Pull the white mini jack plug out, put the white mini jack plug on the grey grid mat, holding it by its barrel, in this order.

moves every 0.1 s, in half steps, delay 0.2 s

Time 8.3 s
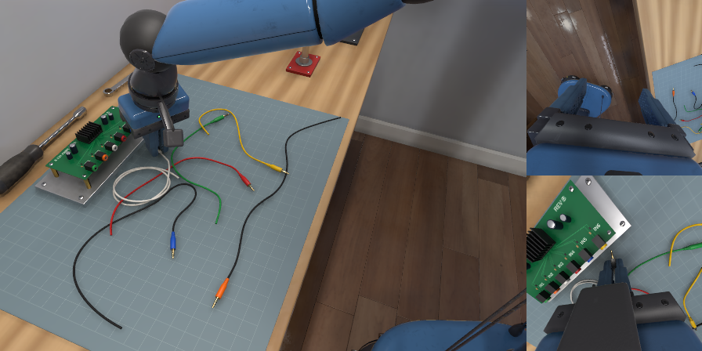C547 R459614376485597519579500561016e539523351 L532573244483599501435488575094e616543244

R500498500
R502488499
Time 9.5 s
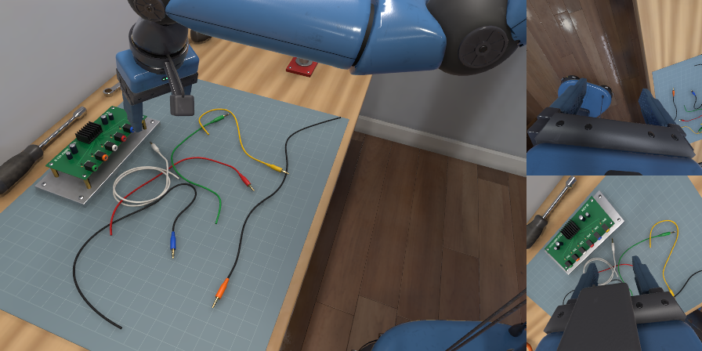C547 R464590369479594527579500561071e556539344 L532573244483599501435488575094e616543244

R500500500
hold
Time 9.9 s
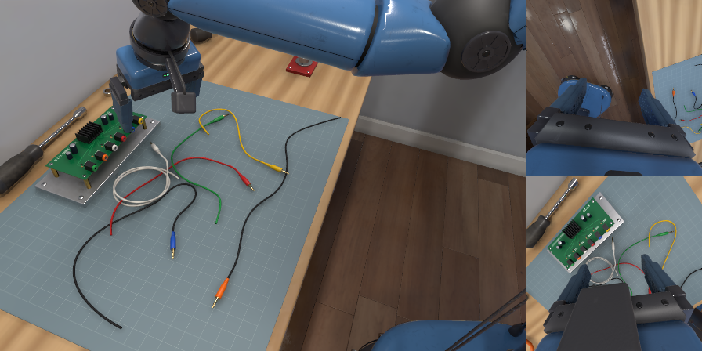C547 R464589369479594527579500561094e556539344 L532573244483599501435488575094e616543244

hold
hold
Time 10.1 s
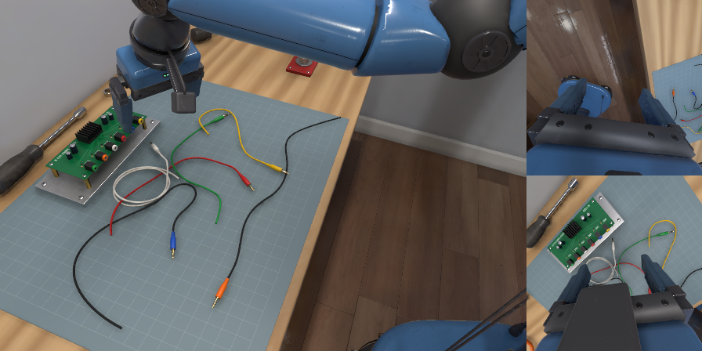C547 R464589369479594527579500561094e556539344 L532573244483599501435488575094e616543244

hold
hold
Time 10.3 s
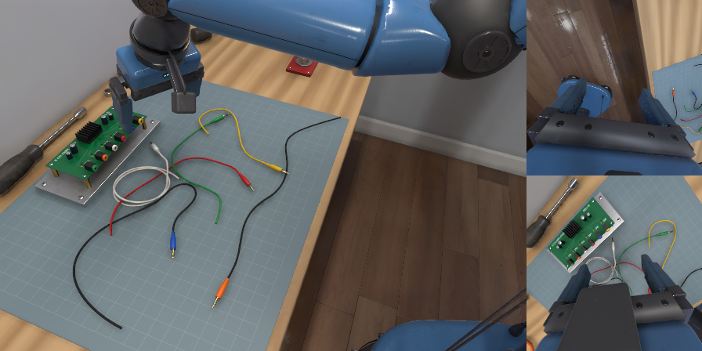C547 R464589369479594527579500561094e556539344 L532573244483599501435488575094e617543244

hold
hold
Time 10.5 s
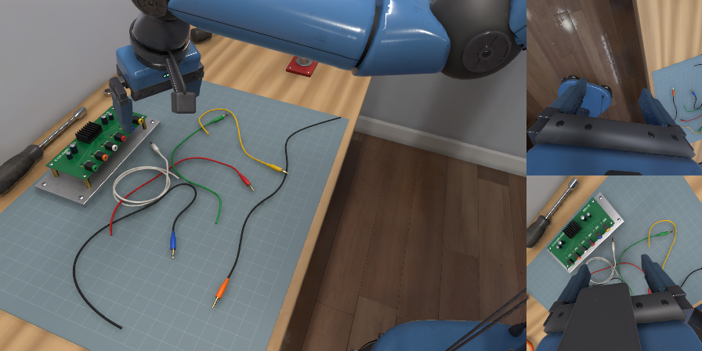C547 R464589369479594527579500561094e556539344 L532573244483599501435488575094e617543244

done
